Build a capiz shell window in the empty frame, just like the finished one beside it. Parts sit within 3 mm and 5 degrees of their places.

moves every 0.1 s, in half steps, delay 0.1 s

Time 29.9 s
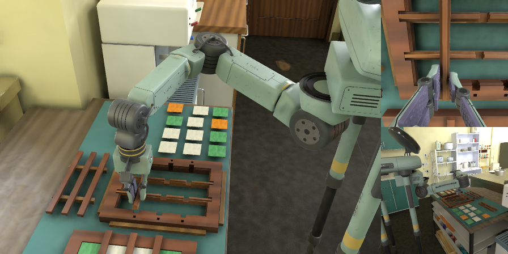C537 R467682420500600500599500489013e513620498

hold
hold
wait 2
R500502500
R500506500
R500508500
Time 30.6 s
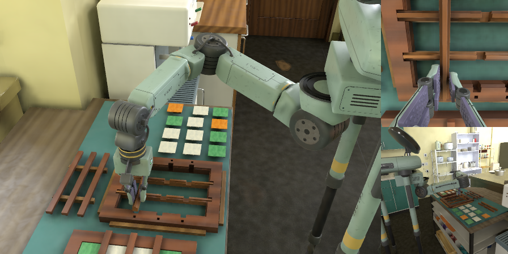C537 R467683421500600500599500489013e514621498

R500508500
R500508500
R500510500
R500512500
R500512500
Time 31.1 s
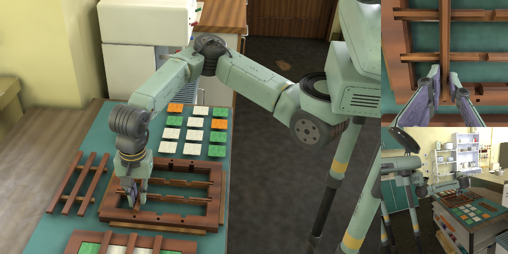C537 R467686421500600500599500489013e513622498

R500512500
R500510500
R500510500
R500510500
hold
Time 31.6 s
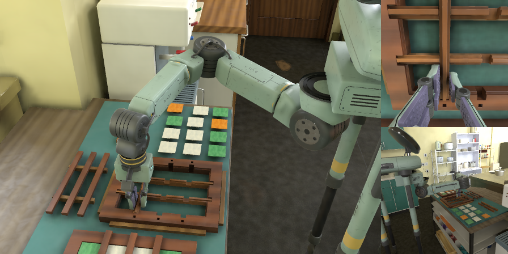C537 R467689421500600500599500489013e513623498

hold
R500502500500500500510
R500502500500500500508
hold
hold
